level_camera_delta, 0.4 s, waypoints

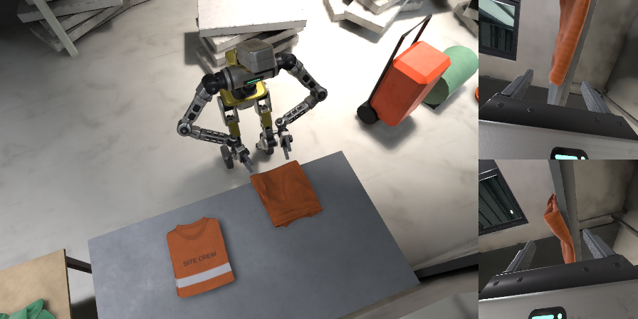R 7 1616 774, 54 2 -84, 1 100 2, 93. L 228 1616 857, 15 2 -99, -2 100 2, 93. Base. Camera 2430, -3 89 45, 100 4 0

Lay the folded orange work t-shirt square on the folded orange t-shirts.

R528499440539500515500 L516501440539501515500 B500500500
